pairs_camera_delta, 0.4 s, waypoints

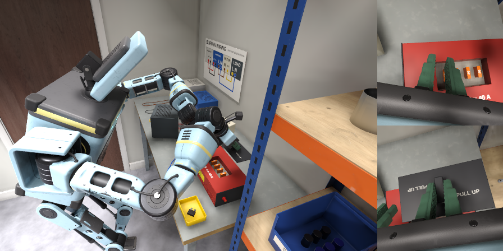R 191 81 814, 59 53 60, 36 50 -79, 13. L 131 78 964, 64 63 44, 8 53 -85, 16. Base. Camera 746, 2 -85 -52

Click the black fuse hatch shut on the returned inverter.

R: position x=-40 y=+34 z=+76 rotation rx=+0.3 ry=-0.3 rz=+0.2 grip=-13 | L: position x=+4 y=-50 z=+52 rotation rx=-0.2 ry=+6.7 rz=+4.6 grip=+44 | base forward=+0 left=+0 turn_left=+0.0
